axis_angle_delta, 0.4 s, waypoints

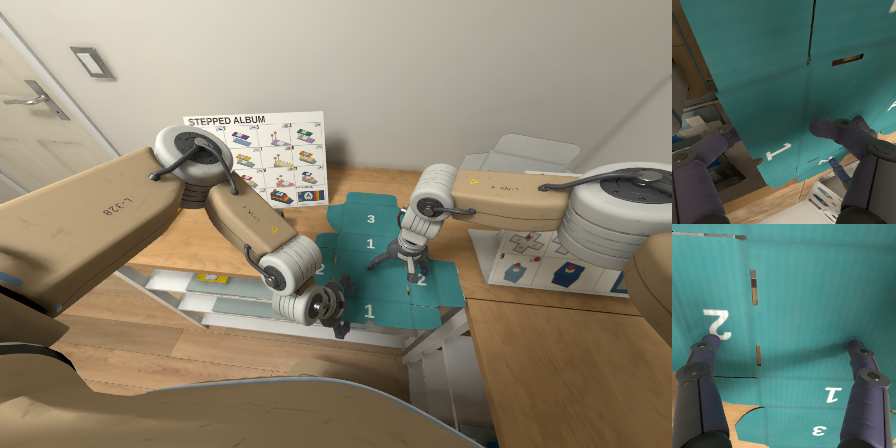R 423 -88 15, 7 1 -100, -10 100 0, 126, tips 0 -75 146, 0 75 147. L 303 22 3, 35 -35 -87, 93 9 35, 48, tips 0 32 130, 0 -33 131. Base. Head 12 50. Camera 94 16 574, 63 13 -77, 21 -98 0

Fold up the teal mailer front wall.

right position: 0.0 -0.1 -0.9; rotation: -0.76 -0.62 0.17 0.3; gripper: 11.8; thumb: 0.0 0.4 0.1; index: 0.0 -0.3 0.0
left position: 2.7 0.2 3.8; rotation: -0.35 0.93 -0.06 8.3; gripper: 3.8; thumb: 0.0 0.1 0.0; index: 0.0 0.3 -0.1
base: 0.0 0.0 0.0
